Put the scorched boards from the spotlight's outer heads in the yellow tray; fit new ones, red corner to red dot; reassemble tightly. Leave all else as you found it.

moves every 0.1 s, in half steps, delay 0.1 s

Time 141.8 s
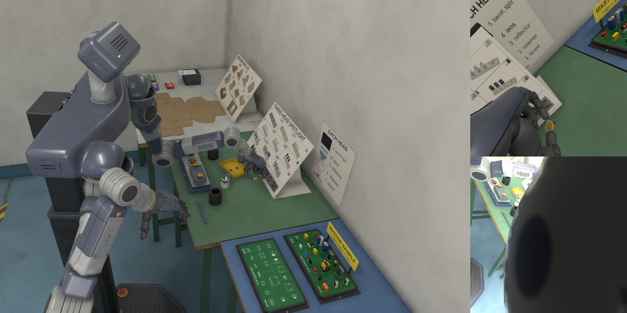C535 R460687436500600500563499578096t515488623i521606624m504606625r487607622l472604602e419696377 L531751573500600500401500484011t518471607i518436608m507455563r490457556l478458551e428727577

B461554543
B462552542
B465549540
B468544537
B472539532
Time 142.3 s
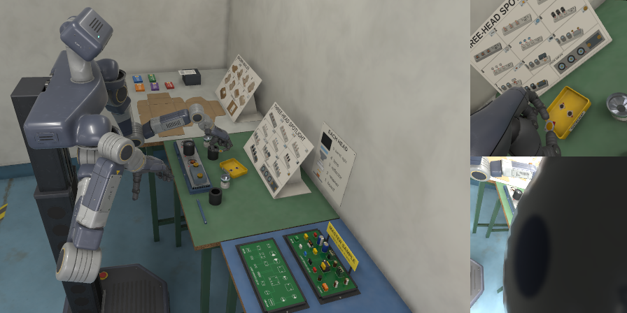C535 R443687473500600500549500587096t515488623i521606624m504606625r487607622l472604602e413696407 L491751619500600499405500468011t518471607i518436608m507455563r490457556l478458551e391727606

B477533527
B482527521
B487519515
B492511509
L502500496501500502500
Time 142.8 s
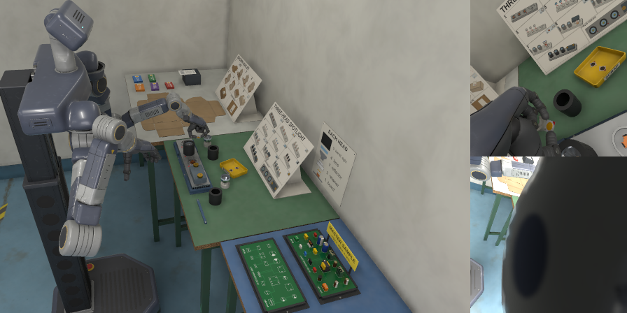C535 R432687491501600500542500591096t515488623i521606624m504606625r487607622l472604602e409696420 L468751640500600499408500460011t518471607i518436608m507455563r490457556l478458551e372727617

hold
L502498496
hold
hold
hold
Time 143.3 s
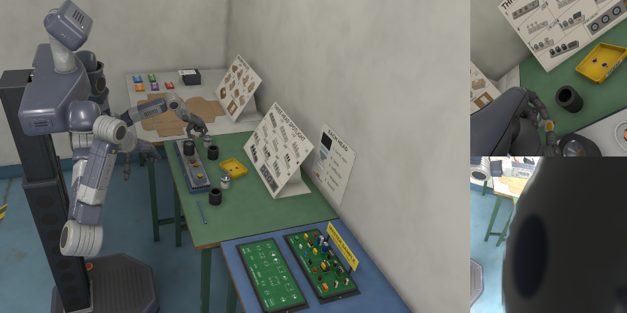C535 R433687490500600501541499591096t515488623i521606624m504606625r487607622l472604602e409696420 L468751640499600500408499460011t518471607i518436608m507455563r490457556l478458551e372727617

hold
hold
hold
L498496491500508500500
L496492483500516500500
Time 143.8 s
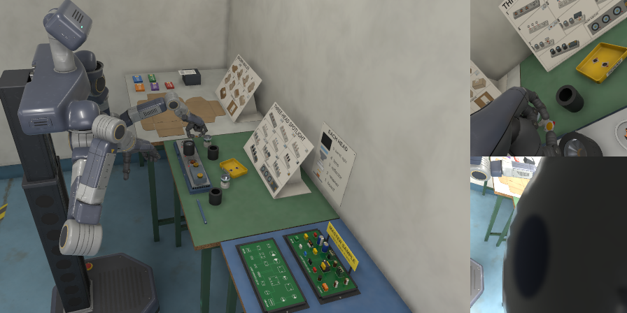C535 R433687490500600500541499591096t515488623i521606624m504606625r487607622l472604602e409696420 L468751640499600500408499461011t518471607i518436608m507455563r490457556l478458551e372727617

L496494474502524499500
L496498464500532500500
L495500460499536498500
L495502460499538498500
L495506457500540500500
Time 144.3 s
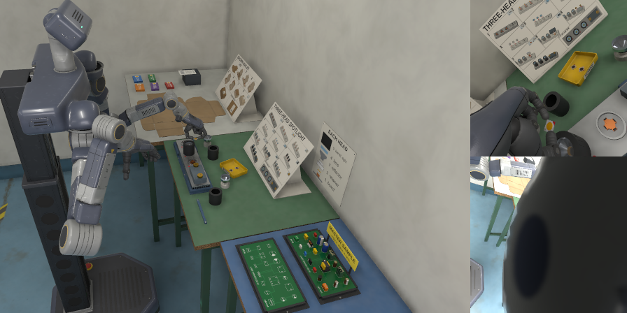C535 R433687490500600500541499591096t515488623i521606624m504606625r487607622l472604602e409696420 L467750631500600500401500488011t518471607i518436608m507455563r490457556l478458551e370728617

L495508457500542500500
L496512459498540501500
L496516459498540501500e500494513
L495522457500538500500e499496508
L494528463499536498500
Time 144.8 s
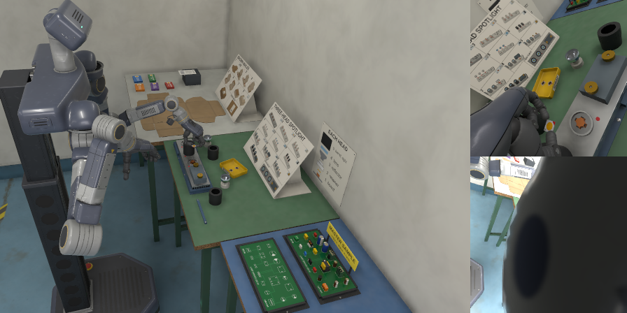C535 R433687490500600500541499591096t515488623i521606624m504606625r487607622l472604602e409696420 L466754619500600500404500527011t518471607i518436608m507455563r490457556l478458551e370727618

L496538467499530498500
L496544474500522500500
L498542486500514500500
L499532496
L497518500
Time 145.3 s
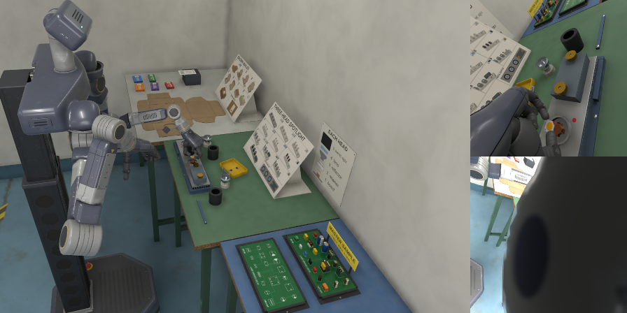C535 R433687490500600500541499591096t515488623i521606624m504606625r487607622l472604602e409696420 L466765612500600500412500547011t518471607i518436608m507455563r490457556l478458551e370728616

hold
Lt500495498i501508496r500500499
hold
L498500501
L500506500500504500500
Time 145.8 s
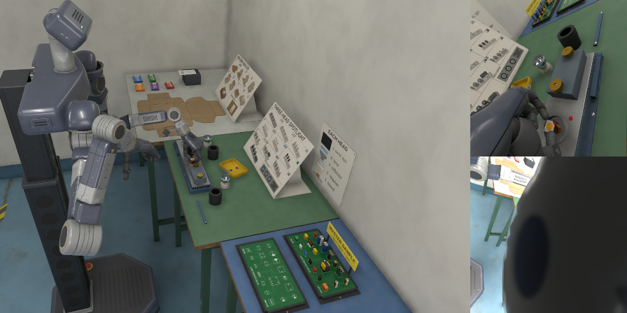C535 R433687490500600500541499591096t515488623i521606624m504606625r487607622l472604602e409696420 L466766612500600500412500547011t518471607i518436608m507455563r490457556l478458551e369728616

L501512502500508500500t500497498i501506497
L500512503t500499499i501504498m500500501r500500501l500501501
L498510501m500500502r500501502l500501502
Lt499498499r500501502
Lm500500502r500501502l501501502
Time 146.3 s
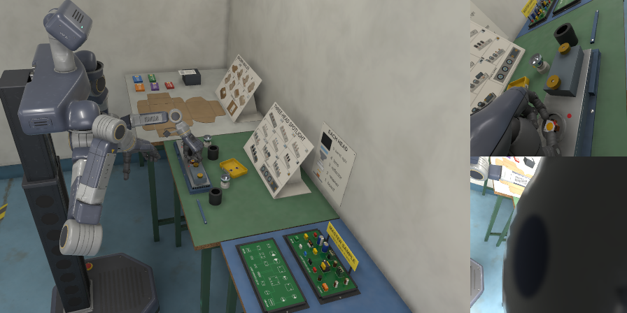C535 R433687490500600500541499591096t515488623i521606624m504606625r487607622l472604602e409696420 L466769613500600500413500550011t518472607i518436608m507455565r490458557l478459552e370728617

hold
hold
hold
L499498498
hold
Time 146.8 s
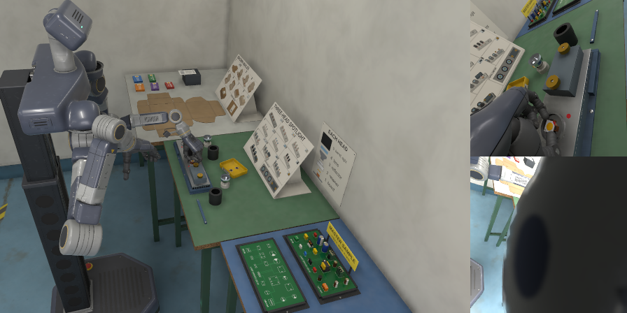C535 R433687490500600500541499591096t515488623i521606624m504606625r487607622l472604602e409696420 L466769613500600500413500550011t517472607i518436608m507455566r490459559l479460553e370728617

hold
L497500500
hold
hold
Lt500499499i500502499
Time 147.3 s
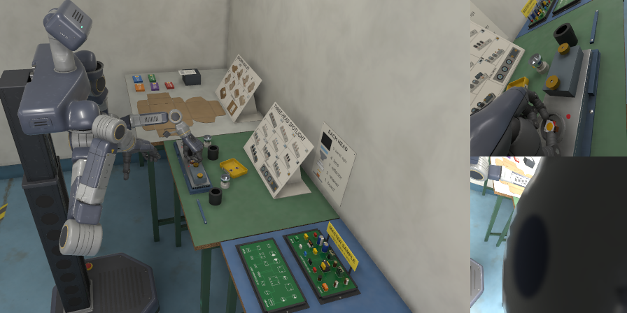C535 R433687490500600500541499591096t515488623i521606624m504606625r487607622l472604602e409696420 L466769612500600500413500550011t517472607i518436608m507455566r490459559l479460553e370728616

Lt501500500i500501500
Lt500502500i500498500
Lt500503500i500497500
Lt499504500i499495500m500500501r500500501l500500501
Lm500501504r500500502l500501502
